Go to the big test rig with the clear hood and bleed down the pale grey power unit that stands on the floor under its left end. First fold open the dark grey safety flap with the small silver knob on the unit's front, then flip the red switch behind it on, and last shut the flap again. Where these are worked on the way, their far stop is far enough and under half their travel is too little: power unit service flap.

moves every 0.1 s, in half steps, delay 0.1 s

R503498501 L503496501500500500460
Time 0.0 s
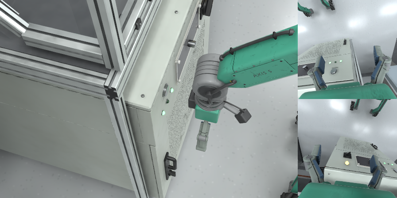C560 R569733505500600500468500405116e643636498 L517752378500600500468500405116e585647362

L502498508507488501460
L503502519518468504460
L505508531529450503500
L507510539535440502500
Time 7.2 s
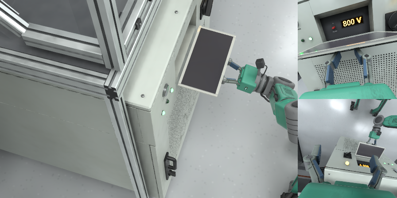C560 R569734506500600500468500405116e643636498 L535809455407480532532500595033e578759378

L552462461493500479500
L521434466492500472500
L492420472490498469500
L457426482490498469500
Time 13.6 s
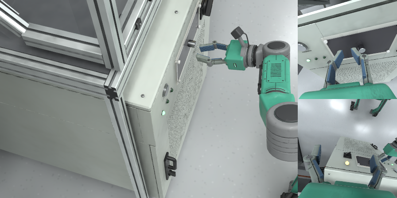C560 R569733506500600500468500405116e643636498 L523777448409526531532500595048e559723357

L571498476500500500540
L551498482500498500540
L528498489500498500527
hold
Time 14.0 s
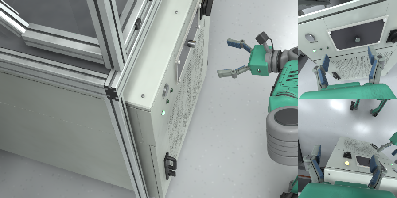C560 R569733506500600500468500405116e643636498 L535777444409526531532500595105e559724356

hold
hold
L502496499
hold
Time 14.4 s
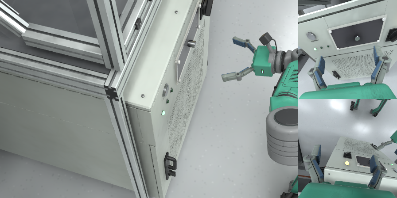C560 R569733506500600500468500405116e643636498 L537777443409526531532500595116e559725356

hold
hold
hold
hold
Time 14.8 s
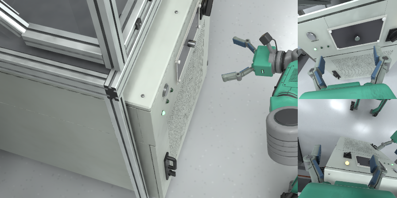C560 R569733506500600500468500405116e643636498 L537777443409526531532500595116e559725356

hold
hold
hold
hold
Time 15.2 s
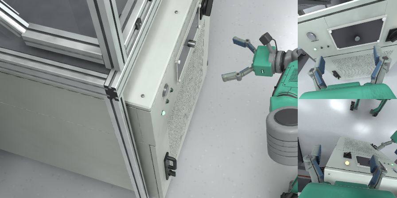C560 R569733506500600500468500405116e643636498 L537777443409526531532500595116e559725356

hold
hold
hold
hold
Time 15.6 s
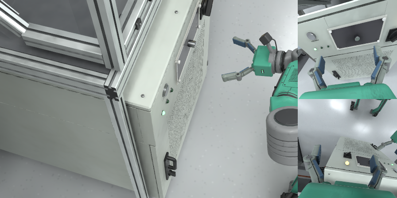C560 R569733506500600500468500405116e643636498 L537777443409526531532500595116e559725356

done
